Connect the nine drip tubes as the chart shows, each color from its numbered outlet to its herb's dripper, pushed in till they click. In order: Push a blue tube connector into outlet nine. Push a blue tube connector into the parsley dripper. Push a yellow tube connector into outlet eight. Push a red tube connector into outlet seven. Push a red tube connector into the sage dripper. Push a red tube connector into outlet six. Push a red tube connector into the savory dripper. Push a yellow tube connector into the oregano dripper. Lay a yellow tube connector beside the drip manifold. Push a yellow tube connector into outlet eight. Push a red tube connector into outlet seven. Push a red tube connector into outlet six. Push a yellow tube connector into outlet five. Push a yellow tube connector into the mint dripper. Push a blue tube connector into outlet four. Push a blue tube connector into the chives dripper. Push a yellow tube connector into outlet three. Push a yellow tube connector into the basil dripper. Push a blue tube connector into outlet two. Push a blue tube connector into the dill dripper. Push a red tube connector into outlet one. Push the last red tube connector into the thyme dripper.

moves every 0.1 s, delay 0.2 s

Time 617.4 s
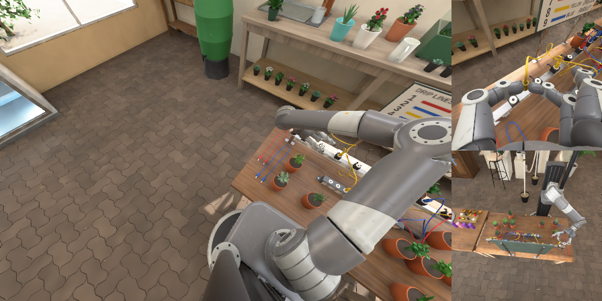C560 R622665373582555513519495402006t500482659i530594677m500512661r470594676e613573297 E535561

R497514504t500515490m500477485
R500508500t500514491m500479487
R500503499500499501500t500511493i500497501m500484491r500497501
Rt500508495i500498501m500488494r500498501
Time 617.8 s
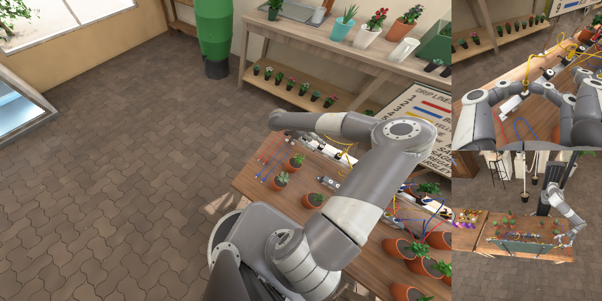C561 R619674378582555514520495402006t500482659i530594677m500512661r470594676e611580303 E535561

Ri500499500m500488493r500499500
Ri500501500r500501500
hold
R500501500500500499500
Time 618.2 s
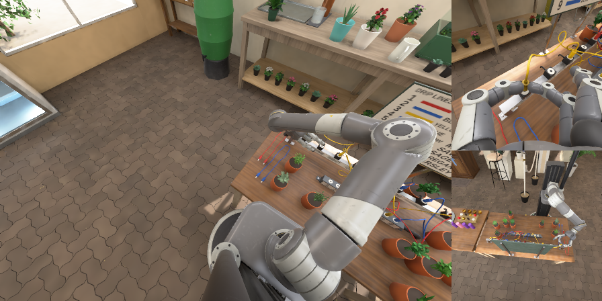C560 R618675378582556515521496402006t500482658i530592677m500512661r470592677e612581303 E535561

R501502500
R501503500501500498500
R501504500501500497500i500501499r500501499
R500506500501500496500
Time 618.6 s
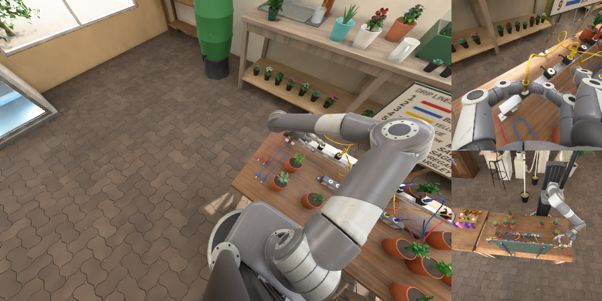C560 R619675378583554515520496402006t500482658i530594677m500512661r470594677e611581304 E535561

R500506500
R500505500
R500504499
Rt500509494m500487492
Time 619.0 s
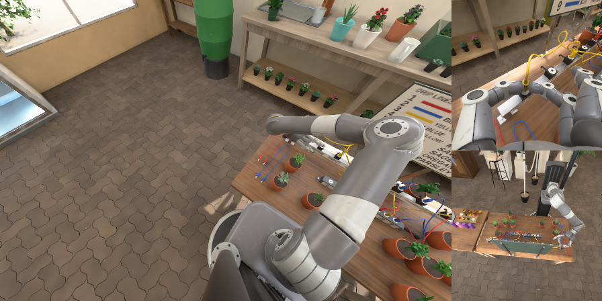C561 R619678378585551515520496402006t500482658i530594676m500512661r470594676e610582306 E535561

Rt500511494m500484491
Rt500512493m500482489
Rt500513492m500480487
Rt500515490m500478485
R500503500t500516489m500475483
R500504499
R500506499
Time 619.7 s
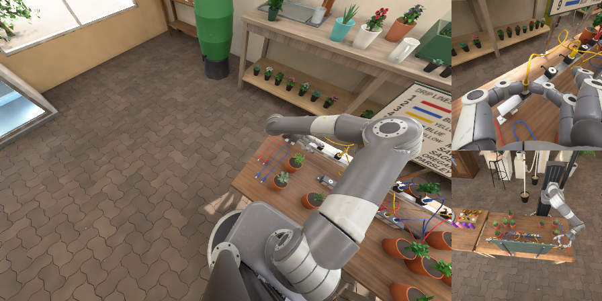C560 R619678378585551515520496402006t500483658i530594676m500512661r470595676e610583306 E535561

R500508499e502509502
R500510499
R500511499
R500510499
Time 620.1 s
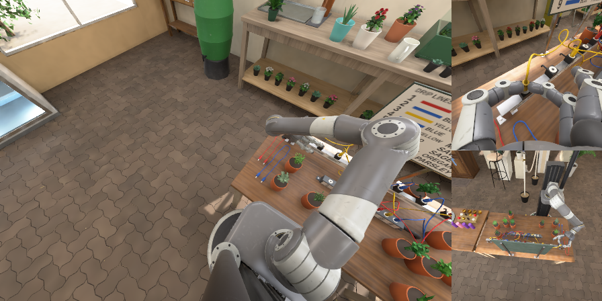C560 R619679378585551516520496402006t500483658i530594676m500512661r470595676e610585307 E535561

hold
R501504499
R501501499
R501499499
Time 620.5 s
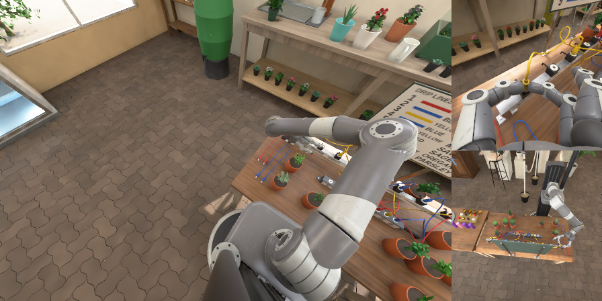C560 R619681378585551516520496402006t500483658i530594676m500512661r470595676e610585308 E535561

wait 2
Rt500509495m500485492
Rt500501499m500498499
Rt500499500m500501500
Rt500497500m500503500
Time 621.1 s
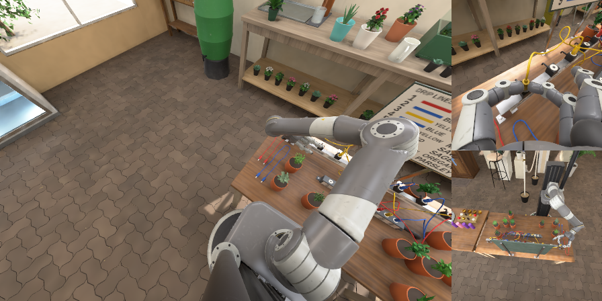C561 R619681378585551515520496402006t500482658i530594676m500512661r470595676e610585307 E535561

Rt500496500m500505500
Rt500492501i500507497m500509500r500507497
Rt500492500i500516491m500509499r500516491
Rt500496499i500517491r500517491
Rt500499499i500516490r500516490
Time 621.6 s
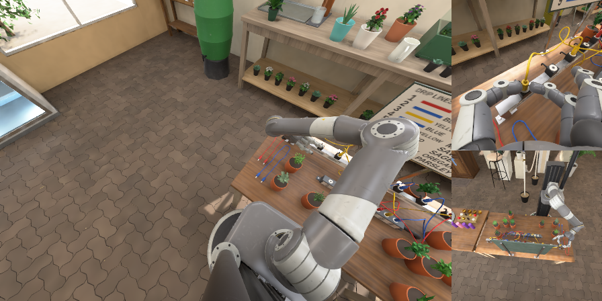C560 R619681378585551515520496402017t500477659i530598675m500518661r470598675e610585307 E535561

Ri500514490r500513491
R499498500i500512491r500512491
R497495500i500509493
R494487499r500505496
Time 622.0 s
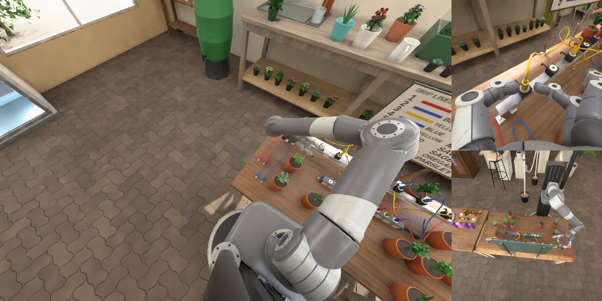C560 R619681378585551515520496402025t500475657i530616664m500523660r470616664e610585307 E535561

R492476498500500502500e499484493
R489467498499500505500e501477487
R486463497498500508500e501473483
R480466497499499510500e503475481
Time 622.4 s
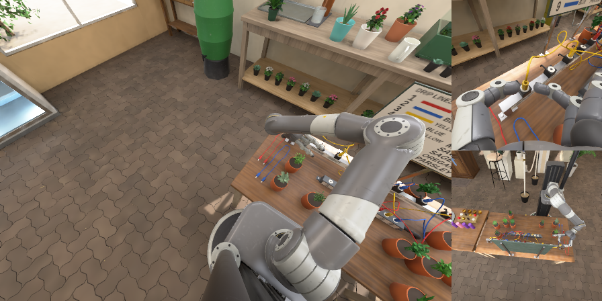C561 R616673377583553515521496402025t500475658i530625657m500523660r470624657e610577304 E535561

R472477496499498513500e505483483
R467488495499498516500e507490485
R464495494498497517500e509496487
R462497494498496518500e511501489
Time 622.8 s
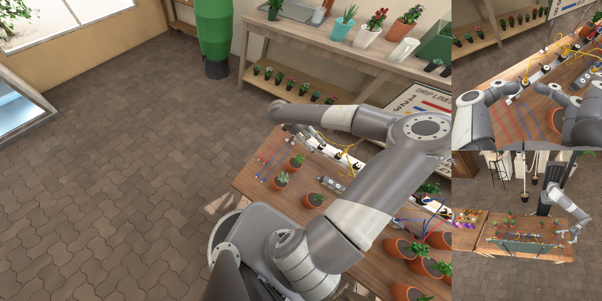C560 R607661376575564516523498403025t500475658i530625657m500523660r470624657e611570298 E535561

R461499495498496518500e513505490
R461500495498496518500e513508492
R461500495498495518500e513511493
R461499495498495518500e514513493
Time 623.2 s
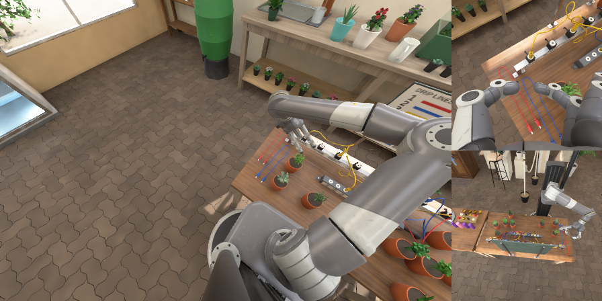C560 R590660374555582518528502404025t500475658i530625657m500523660r470624657e615569293 E535561

R462500494497495519500e513516495
R463502494496494519500e514520497
R463506492496494518500e515525498
R465511489497495518500e516530497
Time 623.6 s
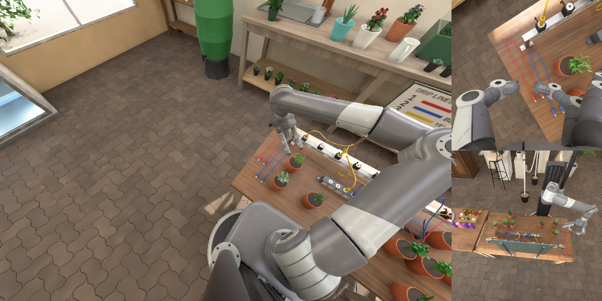C560 R573659371530594518534507406025t500475658i530625657m500523660r470624657e620574290 E535561

R468518485496494518500e518535495
R471522483496494518500e518540495
R472525482496494518500e517544494
R471525481495493517500e515546494
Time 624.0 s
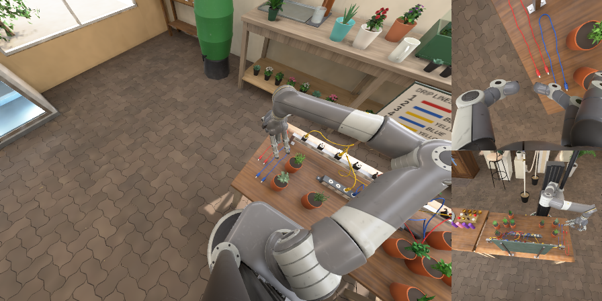C560 R555665365500599514540513409025t500475658i530625657m500523660r470624657e628590289 E535561

R472525480495493517500e512550494
R472526481495493517500e508551495
R473527482495493516500e505551494
R476529484495494514500e502547495
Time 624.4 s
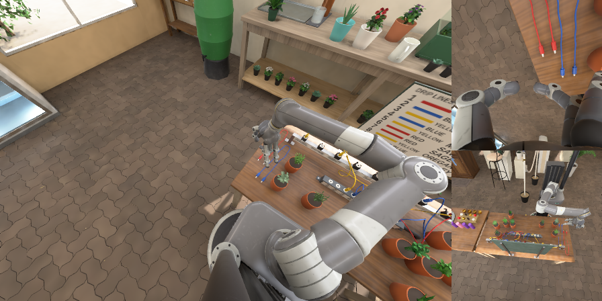C561 R543675358477597506545517412025t500475658i530625657m500523660r470624657e633606287 E535561

R481533486496496511500e500543494
R487535490497497507500e499539494
R493533494499499504500e497530495
R497530497e498523495
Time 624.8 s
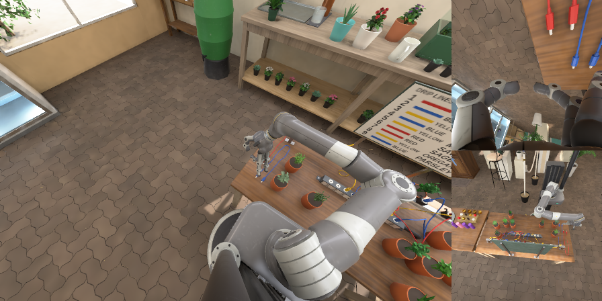C561 R533687351457590497549520415025t500475658i530625657m500523660r470624657e634626285 E535561

R499522499e498515497
R499513500500500500500e497509500
R497506503e496505504
R494503506
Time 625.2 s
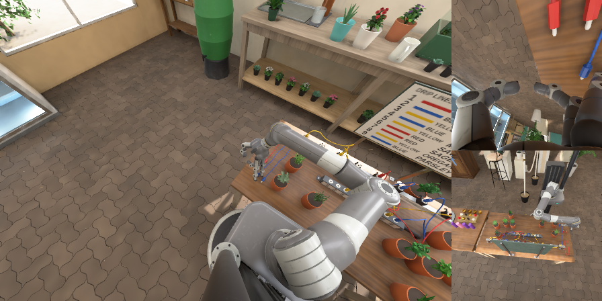C560 R530701349454589495549521415025t500475658i530625657m500523660r470624657e632638283 E535561

R490501510i500499501
R487500513i500499501
R486500514e489502516
R486499514e488503516
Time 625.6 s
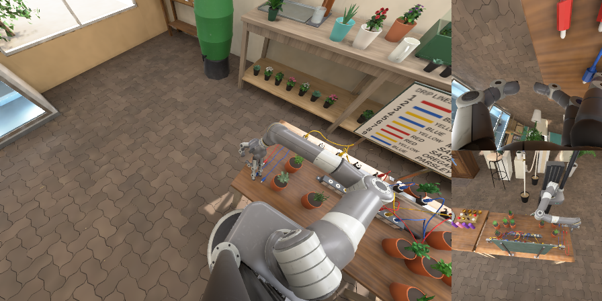C560 R528702352454589495549521415025t500475658i530625657m500523660r470624657e630638286 E535561

R486498513500500500500
R489496511498500499500i500500499
R492490508496500498500
R498486502493501498500i500501499
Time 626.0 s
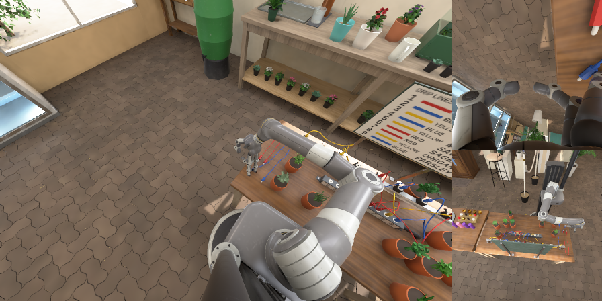C560 R521702358454589494549520415025t500475658i530625657m500523660r470624657e625638294 E535561

R506485494490504498500e499483506
R515489485488506499500i500503497
R522494478487508500500i500504496
R526499473486510501500e518494478
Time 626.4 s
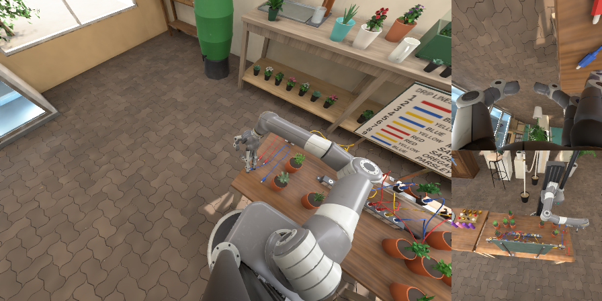C561 R522696357457589485546508412025t500475658i530622659m500523660r470624657e624628299 E535561

R528502471486511501500i500503497e519498474
R527506472487510501500e518501473
R525512476489509501500
R520515482491507500500
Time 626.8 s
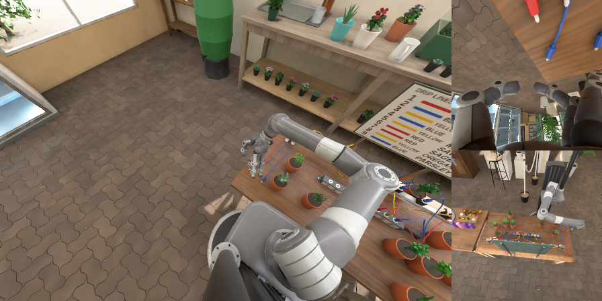C560 R531696347453585476534492406025t500475658i530621660m500523660r470624657e630627291 E535561

R514513488494504500500i500503497
R507509494
R503505497499500499500
Ri500503497
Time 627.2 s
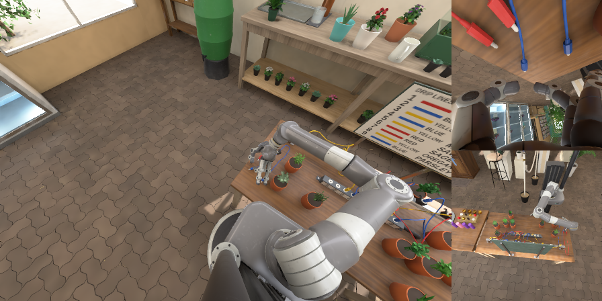C560 R540701339449581470523480405025t500475658i530619662m500523660r470624657e635628282 E535561

Ri500503497
R499500500500500500500i500506494
R501502501500501501500
R503507502501503502500
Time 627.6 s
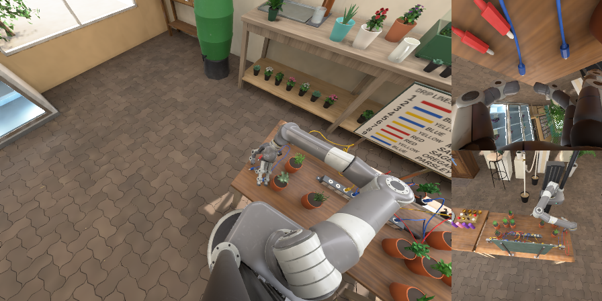C560 R541702338450581470523479405025t500475658i530617663m500523660r470624657e635628282 E535561

R505513502502504503500e504518486
R506519502502505503500e503522485
R504518502502504502500e501518489
R502512501e499510496
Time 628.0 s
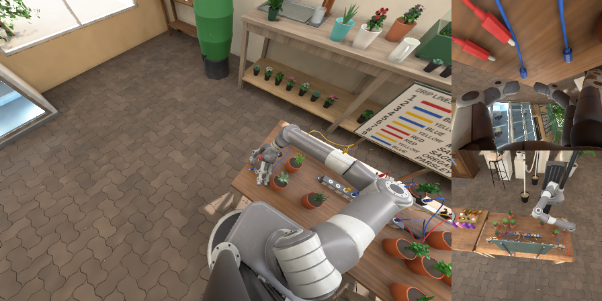C560 R542705339447580473520481404025t500475658i530619662m500523660r470624657e636632279 E535561

R500506500e499504499
R500503500e500502499
Rt500500501
hold
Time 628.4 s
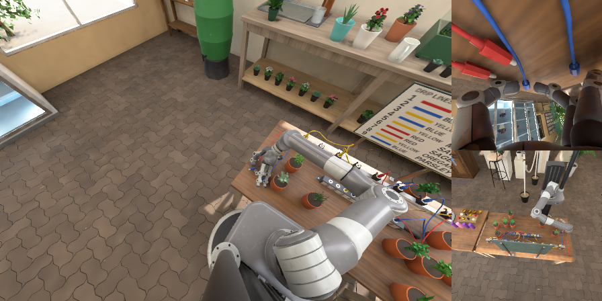C560 R543711340444580476517483403024t500475657i530619662m500523660r470624657e636638276 E535561

hold
Rt500504501m500495500
hold
Rm500495500
R500501499t500503501m500495500
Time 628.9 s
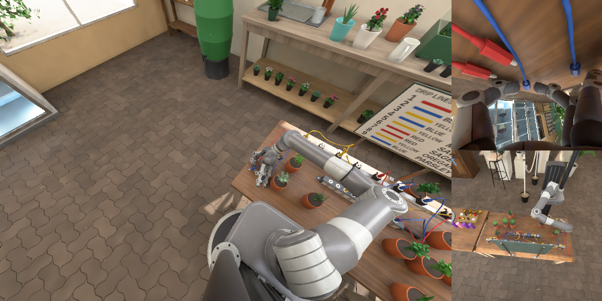C560 R543711340444580477517484403023t500476657i530619662m500522660r470624657e636637276 E535561

Rt500503501m500495500
Rm500495500
Rt500503500m500495499
Rt500504500m500494500
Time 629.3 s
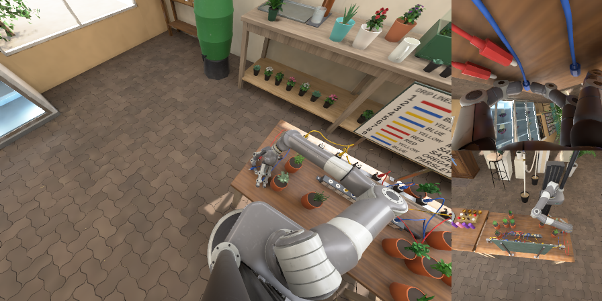C560 R543711340444580477517483403012t500480658i530619662m500516660r470624657e636637276 E535561

Rt500501499i500505495m500496498
Rt500506496i500503498m500487492r500497503
Rt500511492i500499501m500479485r500493506
Rt500514492i500495504m500477484r500491508
